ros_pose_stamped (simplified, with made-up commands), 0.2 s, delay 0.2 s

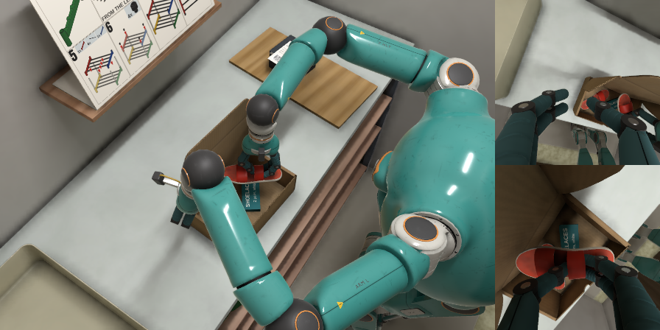R 466 66 135, 0 1 -100, -91 -41 -1, 14, tips 0 -16 145, 12 14 146, -12 15 146. L 543 305 282, 30 -14 -94, 6 -98 16, 26, tips 0 22 145, 12 -21 147, -12 -21 147. Base. Camera 229 743 1195, 21 -53 -82, -93 -37 0
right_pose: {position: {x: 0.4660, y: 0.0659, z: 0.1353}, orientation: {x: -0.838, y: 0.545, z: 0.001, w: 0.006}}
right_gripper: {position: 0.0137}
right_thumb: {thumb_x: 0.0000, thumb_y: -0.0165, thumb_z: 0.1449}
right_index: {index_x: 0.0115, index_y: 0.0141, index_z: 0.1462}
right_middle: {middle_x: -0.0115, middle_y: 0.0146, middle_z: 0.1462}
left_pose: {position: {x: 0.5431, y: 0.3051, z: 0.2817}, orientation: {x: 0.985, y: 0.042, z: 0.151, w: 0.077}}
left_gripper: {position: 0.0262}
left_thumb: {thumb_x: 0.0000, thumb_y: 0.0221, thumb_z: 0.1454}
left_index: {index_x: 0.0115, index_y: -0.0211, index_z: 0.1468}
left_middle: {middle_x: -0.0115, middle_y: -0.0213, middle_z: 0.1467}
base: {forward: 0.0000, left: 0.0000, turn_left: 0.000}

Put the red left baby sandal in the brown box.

right_pose: {position: {x: 0.4699, y: 0.0606, z: 0.0727}, orientation: {x: -0.838, y: 0.545, z: 0.001, w: 0.006}}
right_gripper: {position: 0.0000}
right_thumb: {thumb_x: 0.0000, thumb_y: -0.0099, thumb_z: 0.1428}
right_index: {index_x: 0.0115, index_y: 0.0087, index_z: 0.1442}
right_middle: {middle_x: -0.0115, middle_y: 0.0081, middle_z: 0.1442}
left_pose: {position: {x: 0.5432, y: 0.3050, z: 0.2817}, orientation: {x: 0.985, y: 0.042, z: 0.151, w: 0.077}}
left_gripper: {position: 0.0261}
left_thumb: {thumb_x: 0.0000, thumb_y: 0.0221, thumb_z: 0.1455}
left_index: {index_x: 0.0115, index_y: -0.0210, index_z: 0.1469}
left_middle: {middle_x: -0.0115, middle_y: -0.0214, middle_z: 0.1467}
